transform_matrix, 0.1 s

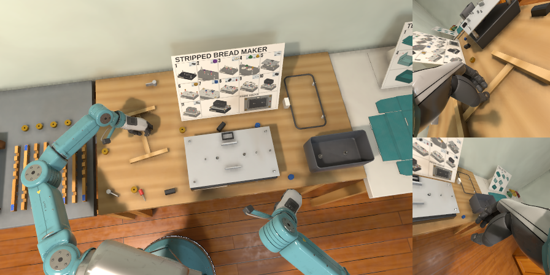R 418 -321 263, 0 0 -100, 87 -49 0, 26, tips 15 26 125, 24 67 126, 7 67 126. L 597 243 20, 0 0 -100, -39 92 0, 9, tips 16 -37 123, 23 -61 124, 6 -61 124. Base. Camera 268 -124 1195, 31 8 -95, 26 -97 0
right matrix: 0.485 0.874 -0.003 0.418 0.874 -0.485 -0.001 -0.321 -0.003 -0.002 -1.000 0.263; gripper: 0.026; thumb: 0.015 0.026 0.125; index: 0.024 0.067 0.126; middle: 0.007 0.067 0.126
left matrix: -0.922 -0.387 0.003 0.597 -0.387 0.922 -0.001 0.243 -0.003 -0.002 -1.000 0.020; gripper: 0.009; thumb: 0.016 -0.037 0.123; index: 0.023 -0.061 0.124; middle: 0.006 -0.061 0.124
base: 0.000 0.000 0.000

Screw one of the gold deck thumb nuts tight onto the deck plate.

right thumb: 0.015 0.027 0.125; middle: 0.006 0.067 0.126
left matrix: -0.922 -0.386 0.004 0.597 -0.386 0.922 0.001 0.244 -0.004 0.000 -1.000 0.036; gripper: 0.033; thumb: 0.015 -0.022 0.125; index: 0.023 -0.071 0.125; middle: 0.006 -0.070 0.125
